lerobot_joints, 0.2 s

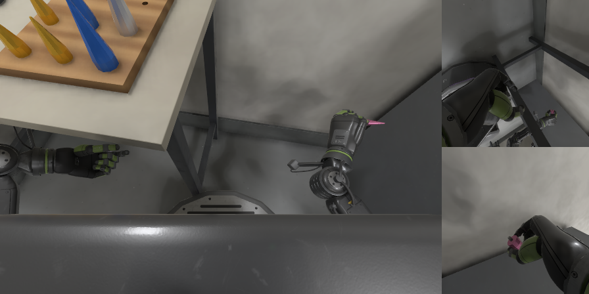R joints -24 31 -14 127 -69 -59 48, 390 -369 477, 50 -75 -44, 76 13 64, 10, tips 16 32 124, 16 69 125, 7 45 63, -10 43 56, -22 42 51. L joints -23 32 30 114 95 -91 94, 304 268 477, 19 -98 5, -17 2 99, 22, tips 15 -21 124, 15 -73 125, 6 -44 74, -10 -41 66, -21 -39 60. Torso joints 7. Base. Head 0 64. Camera 80 0 955, 44 0 -90, 0 -100 0
{"right_j1.pos": -24.1, "right_j2.pos": 31.2, "right_j3.pos": -13.5, "right_j4.pos": 126.7, "right_j5.pos": -68.5, "right_j6.pos": -59.2, "right_j7.pos": 47.8, "right_grip.pos": 10, "right_thumb_x.pos": 16.0, "right_thumb_y.pos": 31.8, "right_thumb_z.pos": 124.0, "right_index_x.pos": 15.6, "right_index_y.pos": 68.6, "right_index_z.pos": 125.5, "right_middle_x.pos": 6.6, "right_middle_y.pos": 44.9, "right_middle_z.pos": 62.8, "right_ring_x.pos": -9.8, "right_ring_y.pos": 42.9, "right_ring_z.pos": 55.8, "right_little_x.pos": -21.8, "right_little_y.pos": 41.7, "right_little_z.pos": 50.6, "left_j1.pos": -23.1, "left_j2.pos": 32.3, "left_j3.pos": 29.6, "left_j4.pos": 114.1, "left_j5.pos": 95.1, "left_j6.pos": -90.6, "left_j7.pos": 94.4, "left_grip.pos": 23, "left_thumb_x.pos": 14.9, "left_thumb_y.pos": -21.1, "left_thumb_z.pos": 123.8, "left_index_x.pos": 14.9, "left_index_y.pos": -72.6, "left_index_z.pos": 125.3, "left_middle_x.pos": 6.3, "left_middle_y.pos": -43.6, "left_middle_z.pos": 74.0, "left_ring_x.pos": -10.0, "left_ring_y.pos": -40.5, "left_ring_z.pos": 66.0, "left_little_x.pos": -21.1, "left_little_y.pos": -39.3, "left_little_z.pos": 59.8, "t1.pos": 6.8, "forward.pos": 0.0, "left.pos": 0.0, "turn_left.pos": 0.0, "pan.pos": 0.0, "tilt.pos": 64.0}

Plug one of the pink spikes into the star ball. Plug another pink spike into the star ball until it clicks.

{"right_j1.pos": -24.3, "right_j2.pos": 30.9, "right_j3.pos": -13.8, "right_j4.pos": 126.9, "right_j5.pos": -74.6, "right_j6.pos": -57.4, "right_j7.pos": 53.7, "right_grip.pos": 0, "right_thumb_x.pos": 16.4, "right_thumb_y.pos": 42.4, "right_thumb_z.pos": 121.1, "right_index_x.pos": 16.9, "right_index_y.pos": 54.8, "right_index_z.pos": 122.0, "right_middle_x.pos": 6.6, "right_middle_y.pos": 44.9, "right_middle_z.pos": 62.7, "right_ring_x.pos": -9.9, "right_ring_y.pos": 42.2, "right_ring_z.pos": 56.0, "right_little_x.pos": -21.2, "right_little_y.pos": 41.3, "right_little_z.pos": 51.5, "left_j1.pos": -23.1, "left_j2.pos": 32.4, "left_j3.pos": 29.6, "left_j4.pos": 114.2, "left_j5.pos": 95.1, "left_j6.pos": -90.6, "left_j7.pos": 94.4, "left_grip.pos": 23, "left_thumb_x.pos": 15.0, "left_thumb_y.pos": -20.9, "left_thumb_z.pos": 123.9, "left_index_x.pos": 14.7, "left_index_y.pos": -72.3, "left_index_z.pos": 125.2, "left_middle_x.pos": 6.2, "left_middle_y.pos": -43.6, "left_middle_z.pos": 73.8, "left_ring_x.pos": -10.0, "left_ring_y.pos": -40.6, "left_ring_z.pos": 65.6, "left_little_x.pos": -20.8, "left_little_y.pos": -39.3, "left_little_z.pos": 59.9, "t1.pos": 6.9, "forward.pos": 0.2, "left.pos": -0.2, "turn_left.pos": 0.0, "pan.pos": 0.0, "tilt.pos": 64.0}
